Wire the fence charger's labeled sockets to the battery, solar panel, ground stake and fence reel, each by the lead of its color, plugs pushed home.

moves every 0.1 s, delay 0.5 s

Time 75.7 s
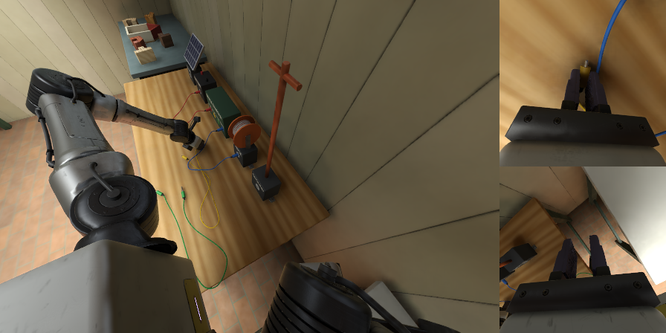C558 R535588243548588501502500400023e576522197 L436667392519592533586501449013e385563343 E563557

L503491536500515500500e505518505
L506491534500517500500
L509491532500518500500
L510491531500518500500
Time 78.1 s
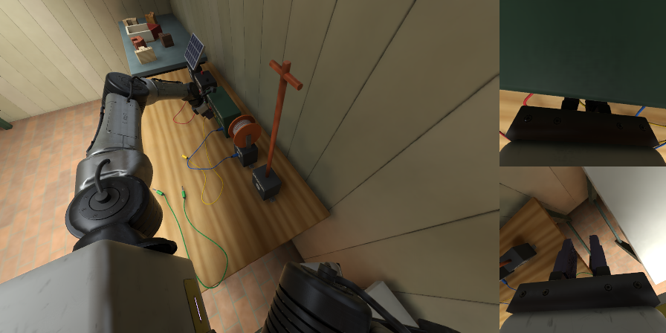C558 R535588243548588501502500400023e576522197 L447658437535592518546500411013e412575360 E563557

hold
L510495505502500497500
L505497502501500499500
L501499500
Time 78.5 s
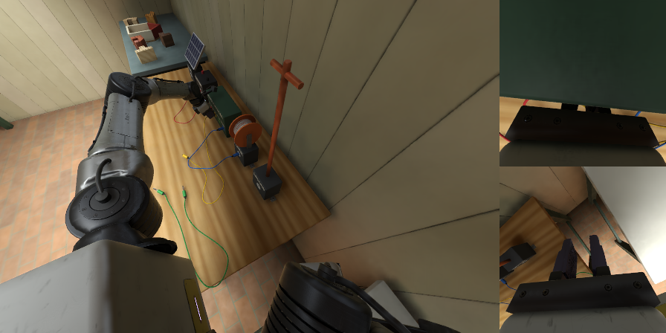C558 R535588243548588501502500400023e576521197 L447658437535592518546499411013e413575361 E563557

L499500499501501500500
L499500499
hold
hold
L499500499499500500510
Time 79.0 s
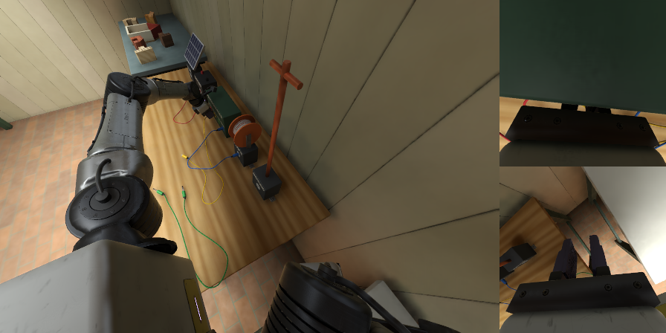C558 R535588243548588501502500400023e576522196 L447658436534592518547500412013e411575360 E563557

hold
hold
hold
hold
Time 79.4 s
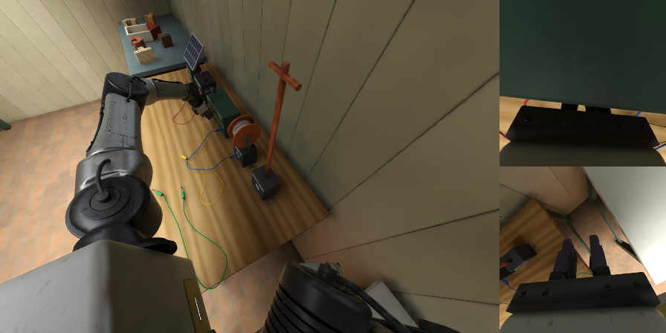C558 R535588243548588501502500400023e576522196 L446658436535592519546500411013e411575360 E563557

hold
L498495499
L495486497
L491481493500497500500
